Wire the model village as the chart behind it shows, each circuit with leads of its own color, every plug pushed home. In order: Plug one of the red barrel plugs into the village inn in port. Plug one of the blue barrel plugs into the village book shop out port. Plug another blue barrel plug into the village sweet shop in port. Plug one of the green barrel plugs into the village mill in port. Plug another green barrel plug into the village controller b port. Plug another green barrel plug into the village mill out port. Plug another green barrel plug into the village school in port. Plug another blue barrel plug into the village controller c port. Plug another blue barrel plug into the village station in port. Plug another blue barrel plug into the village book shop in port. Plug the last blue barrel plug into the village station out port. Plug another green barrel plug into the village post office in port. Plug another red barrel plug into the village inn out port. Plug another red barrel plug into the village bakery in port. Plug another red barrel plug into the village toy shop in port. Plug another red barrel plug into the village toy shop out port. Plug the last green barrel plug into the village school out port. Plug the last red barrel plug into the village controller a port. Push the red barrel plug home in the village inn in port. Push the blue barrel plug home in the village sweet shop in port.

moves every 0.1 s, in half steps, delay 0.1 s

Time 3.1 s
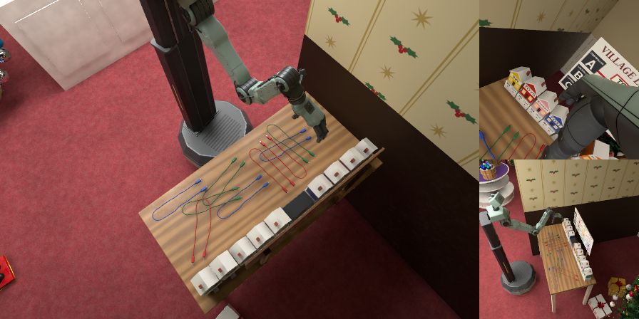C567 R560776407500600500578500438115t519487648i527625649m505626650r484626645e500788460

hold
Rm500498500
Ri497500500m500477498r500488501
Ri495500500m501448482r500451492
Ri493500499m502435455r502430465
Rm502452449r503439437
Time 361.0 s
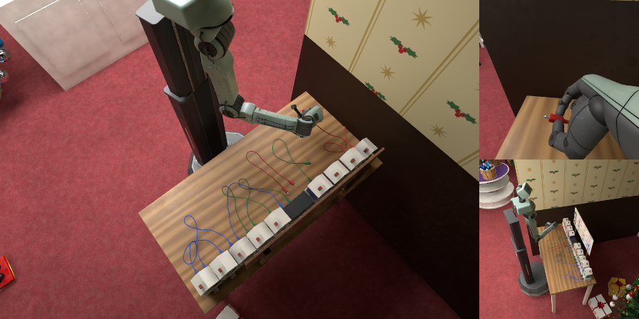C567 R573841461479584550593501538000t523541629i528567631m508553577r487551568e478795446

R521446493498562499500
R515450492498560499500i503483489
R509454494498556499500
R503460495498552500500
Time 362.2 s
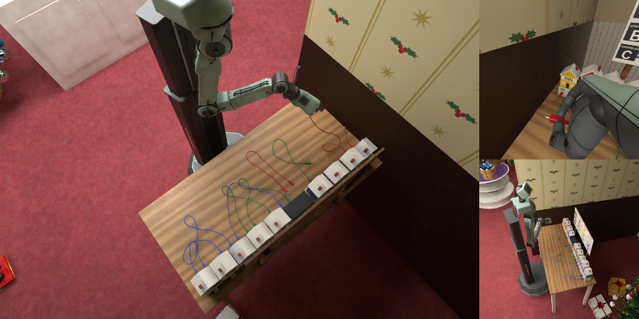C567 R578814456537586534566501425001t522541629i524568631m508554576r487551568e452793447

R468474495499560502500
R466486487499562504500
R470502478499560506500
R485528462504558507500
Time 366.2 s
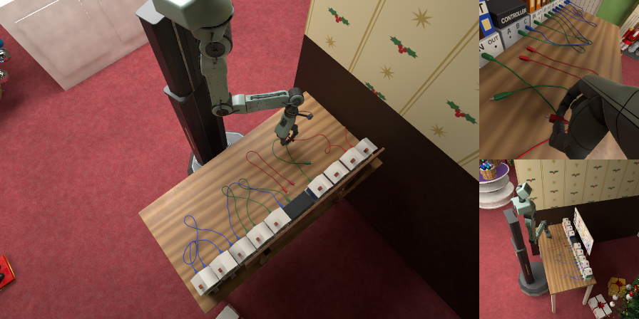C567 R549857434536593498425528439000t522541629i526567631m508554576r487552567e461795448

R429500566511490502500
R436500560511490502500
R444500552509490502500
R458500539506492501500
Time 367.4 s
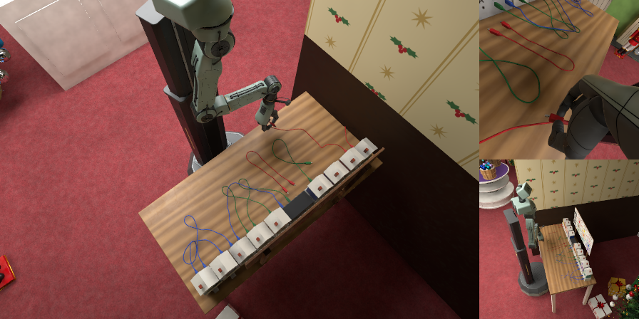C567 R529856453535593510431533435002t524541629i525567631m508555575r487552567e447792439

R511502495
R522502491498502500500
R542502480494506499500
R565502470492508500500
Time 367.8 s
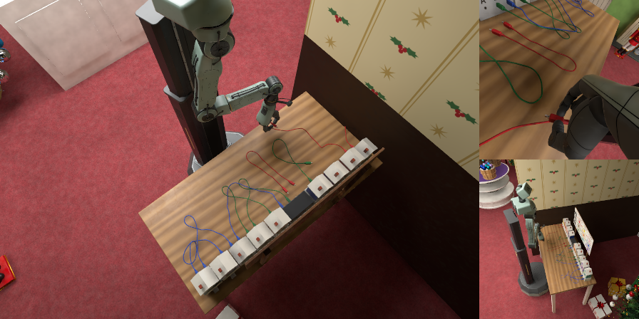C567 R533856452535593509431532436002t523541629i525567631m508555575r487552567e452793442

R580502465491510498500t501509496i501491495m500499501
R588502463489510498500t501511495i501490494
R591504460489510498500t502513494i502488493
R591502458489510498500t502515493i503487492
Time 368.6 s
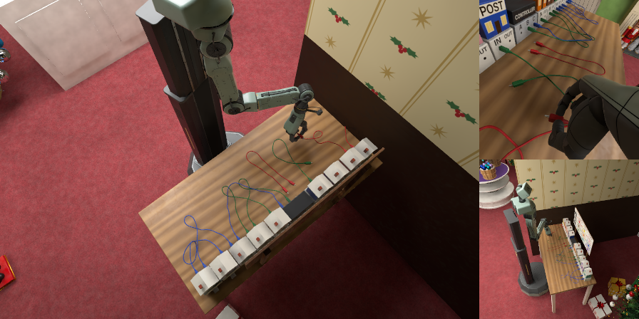C567 R567858435536593492422525442000t523541629i527568631m508554576r487552567e483795450

R537502448493508497500
R524504447494508499500
R521504448494506501500
R521502448494506499500
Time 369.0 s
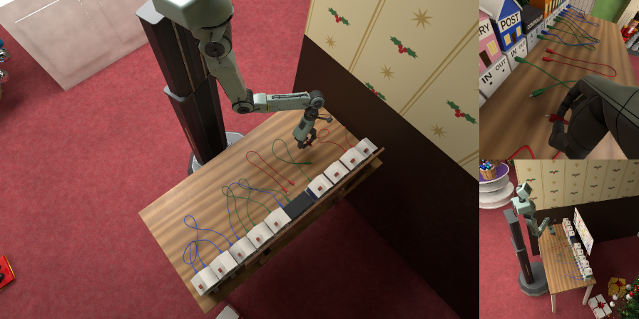C567 R576859423536592485419523446000t523541629i525568631m508554576r487552567e493793450

R521502448494506499500
R520502446494506501500
R521504448496506501500
R522506452496506499500
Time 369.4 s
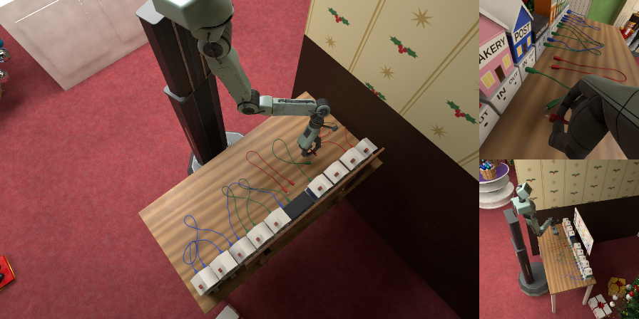C567 R580859411534592480416520449000t523541629i525568631m508554576r487552567e500791447

R521506458
R520508462498502500500
R521510468
R518510473
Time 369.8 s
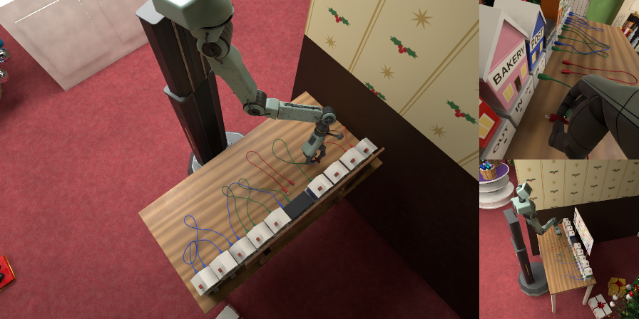C567 R585861401534591478415519451000t523541629i525568631m508554576r487552567e507789444

R514506480
R507504488t503516491i503484490
R503502495t502512494i502488493m500501499
Rt502508496i502492495
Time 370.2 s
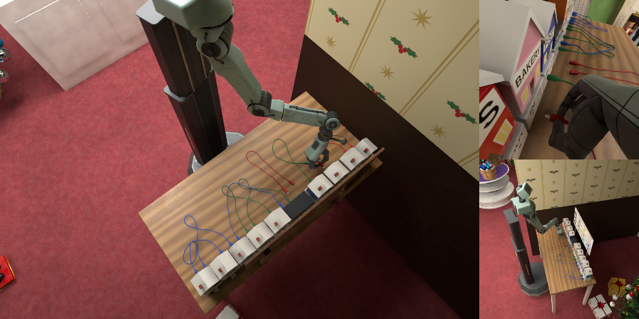C567 R588863396533591477415519451001t523541629i525568631m508554576r487552567e511787442

hold
Ri501492495
hold
R503500493503498497500
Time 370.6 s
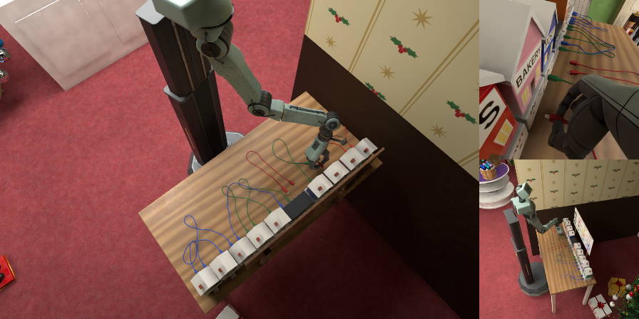C567 R589863396534591477415519451002t523541629i525568631m508555575r487552567e511787442

R505498488508496492500
R507498486510494491500
R508498484510494491500
R509498486507496494500
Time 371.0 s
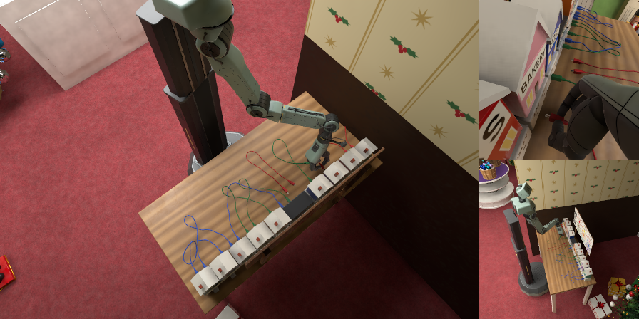C567 R590863394538591483417525450002t524541629i524568631m508555575r487552567e509787441

R508500490
R508500490
R508498490
R506498492
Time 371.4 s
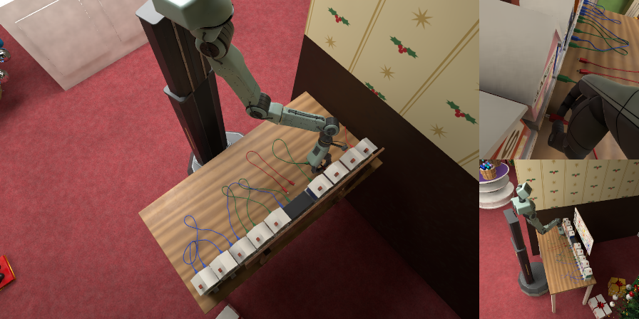C567 R592863392541590486419529449002t524541629i524568631m508555575r487552567e510787439

R504500493t501509496m500499501
R504500493t501511495i502490494
Rt502513494i503488493
Rt503514493i503486492
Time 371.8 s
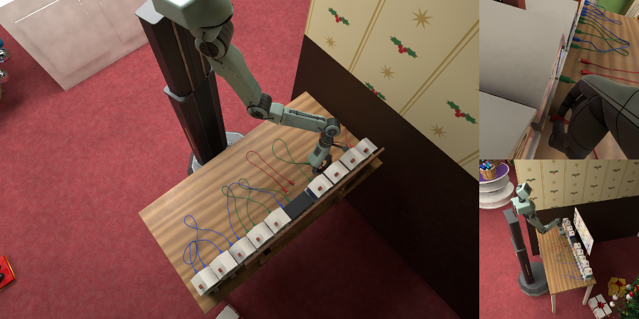C567 R592862391541590486419529449001t522541628i524568631m508554576r487552567e511787439

Rt503515493i503484491
Rt503517492i501483490
hold
R503502497500502500500
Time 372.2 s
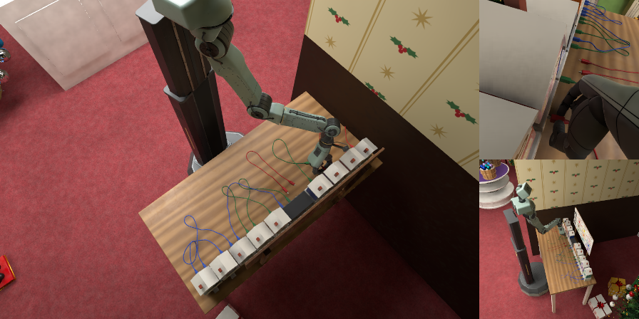C567 R593862390541590486419529449000t522541628i524568631m508554576r487552567e511787439

R506500492500504500500
R510500489500504500500
R511500487500506500500
R513500485500506500500
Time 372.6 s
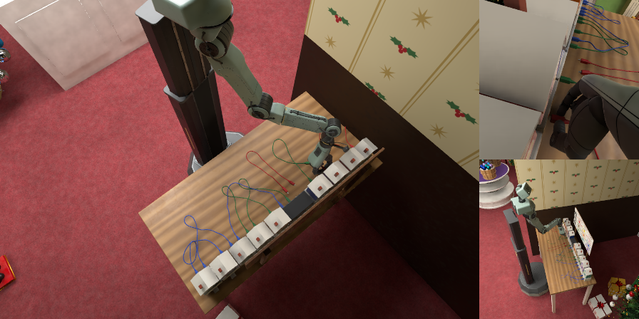C567 R593862390540590485418529451000t521542628i525568631m508554576r487552567e512786438

R514500482500506500500
R512500483
R509500488
R507498488500502498500
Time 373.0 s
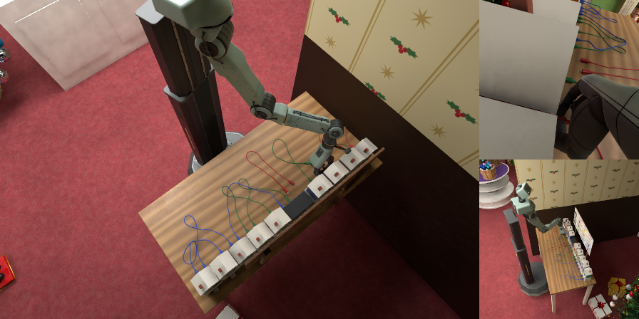C567 R594862389539590484416529454000t519542628i525568631m508554576r487552567e515785437

hold
hold
R501498494t505510496i502489494
R496498501t501502499i500498499
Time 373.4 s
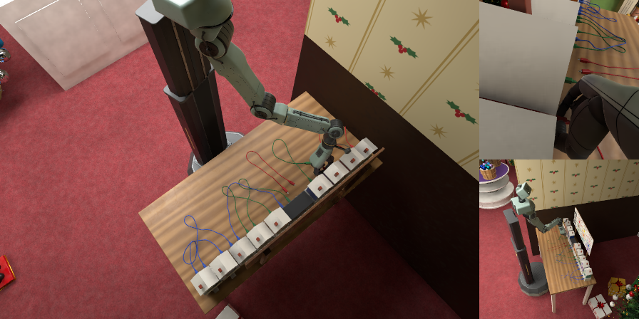C567 R594862389540590483416529455000t519542628i525568631m508554576r487552567e515785437

Rt500499500i500501500
R498498500502500501500
R497492503t500499500i500501500
R493484504i499501500
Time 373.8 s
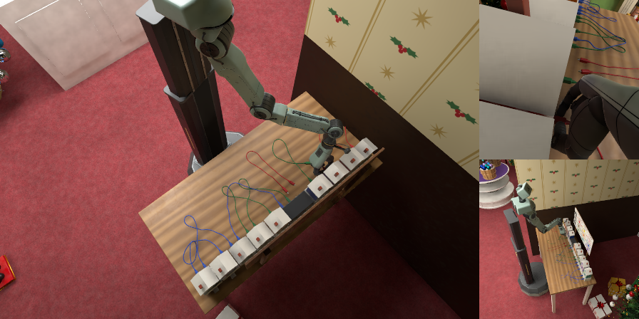C567 R594862389540590484416529455003t519540628i525569632m508554576r487552567e514785438

R485472506t500496500i499504499
R474462504498498500500t502494500i499508499m500499505r500498505
R455466500495494503500t502495500i499507499m500500507r500496508
R433478495489492507500t502499500m500501508r500497509
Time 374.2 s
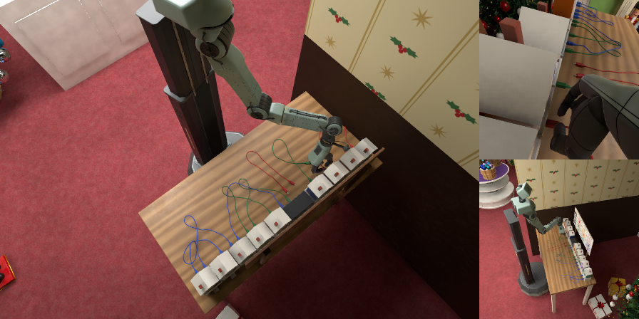C567 R591856390540590484416529454008t519537628i524573631m508553577r487552568e509787439

R410492486485488508500m499500507r500499507
R393504480481486508500t501501500m499499506r500500505
R382512479478484509500m500499505
R382512479478484509500m500500502r500500502
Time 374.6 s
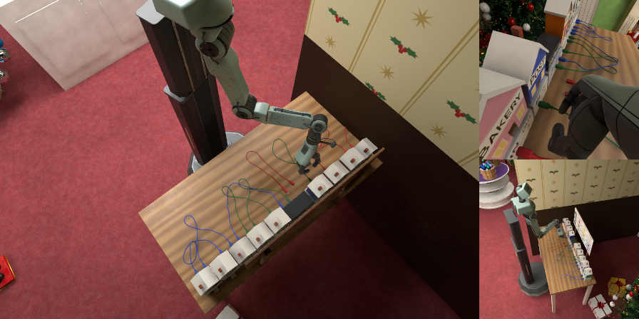C567 R572854387536591478419519445011t521536628i524577630m508553587r487549578e491793443

R389512481478484509500m500500501
R401512482480486509500
R427508486485490506500
R455506492490494502500
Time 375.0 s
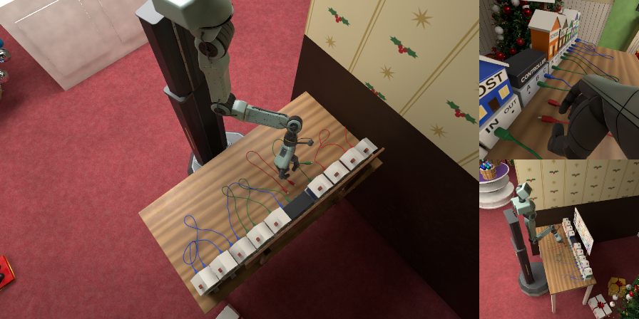C567 R547856382534589469426504433010t522536628i524578631m508553589r487549580e467795450

R479504497494498501500
hold
hold
hold
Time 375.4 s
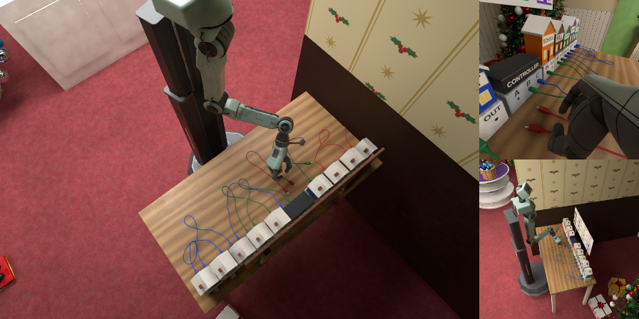C567 R541857381534588466428500431010t522536628i524578631m508552589r487549580e461795452

R505506495498500500500
R514512489
R525520484497500503500
R532528478495500505500
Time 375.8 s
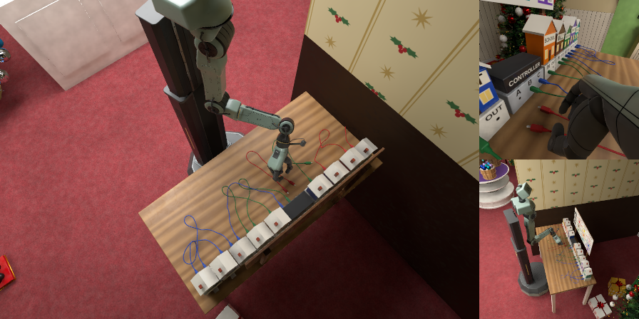C567 R543858380533587465428500431010t522536628i524578631m508552589r487549580e463795452

R534532478495500503500
R528530481495500503500
R518526488
R509522494498500500500
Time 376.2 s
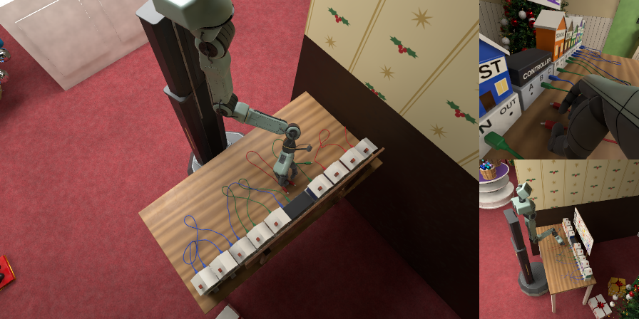C567 R549865375530587461428495431010t522536628i524578631m508552589r487549580e473795448

R503516497
R504510499
R502506500
hold
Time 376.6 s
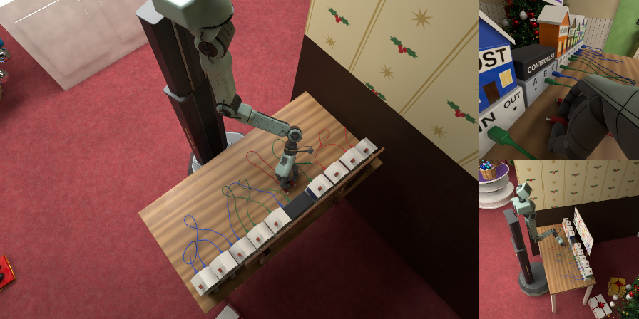C567 R551868374530587460428493431010t522536628i524577630m508552589r487549580e476795447

hold
R498504500504500499500t501501500i500499500
R498504499503500497500
R498504499503500497500t501504499i500497499m500500499r500500499
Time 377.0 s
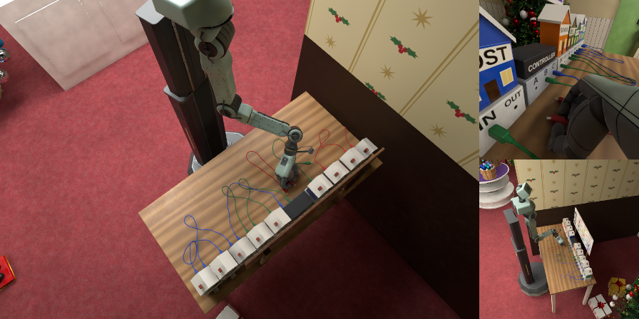C567 R551869374530587461428494431009t522536628i524576630m508552589r487549580e476795447

R500502500503500497500t501510496i501491496m500500496r500500496
Rt501515493i502486493
R500500500501500498500t500499502i500500502m500500502r500500501
Rt500498501i500500501m500500503
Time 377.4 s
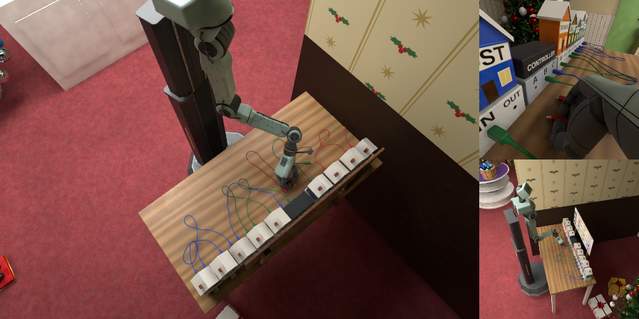C567 R551869374532587463428497431000t523542626i524571628m508552586r487549576e476795447

Rt500502499i500496499m500500499r500500499
Rt501508495i502491495m500500496
Rt502515493i503486493
R500498500m500500496r500500497
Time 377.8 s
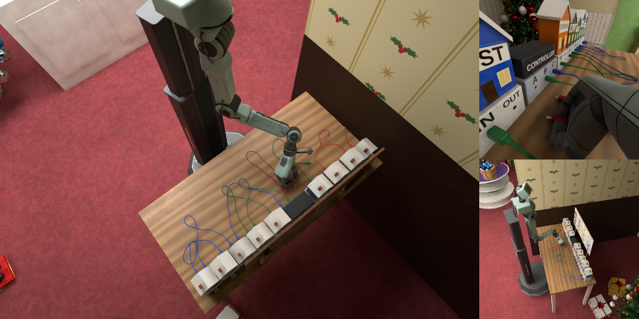C567 R551869374532587463428497431000t523542627i525570628m508552585r487549576e475795447

R500492500t501515494i502486494m500500496r500500497
R500486500t501515493i502485493r500500497
R500472500t501515493m500500496r500501497
R502460501t502516492i501484491r500501497
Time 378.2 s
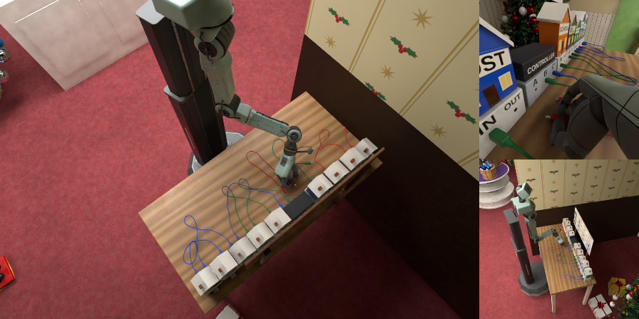C567 R551867374532587463428497431000t523543628i530569630m508552581r487549573e475795448

R513454511502502500500m500500497r500501497
R526454523505504497500m500501497r500501497
R548458536509506494500
R565464550512508491500
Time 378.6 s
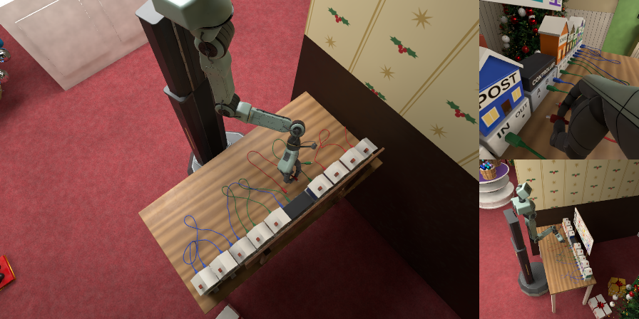C567 R555857378533587465426501432000t521542628i524569631m508553577r487550569e475795448

R578474562515510486500t504517491m500501499r500501499
R584484567515512486500
R586490570515512486500
R589496572517510486500
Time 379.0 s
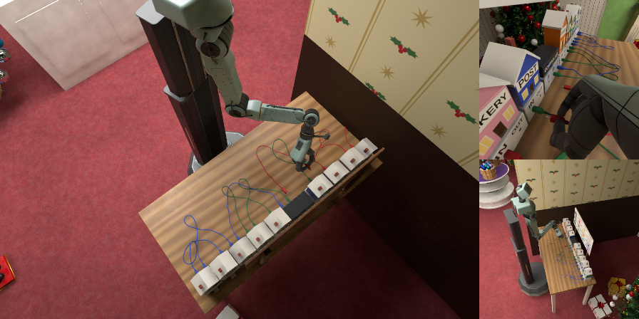C567 R572851392539587470422515439000t522542628i524569631m508554575r487551568e486794446

R586502570517510486500
R586508570517510484500
R584516567517510484500
R575524558515510486500
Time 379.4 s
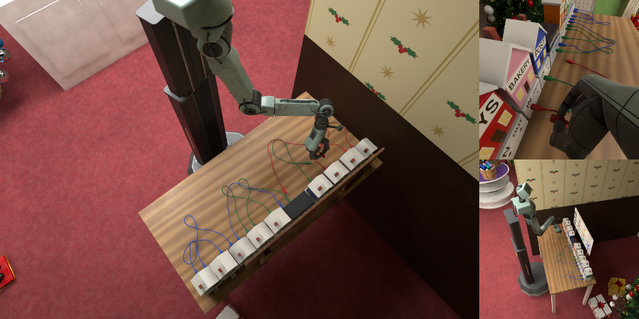C567 R592852407547585476420530449000t522542628i524569631m508554575r487551568e501791447

R564530538512506489500
R551532517508504492500
R536530498505502495500
R523524484
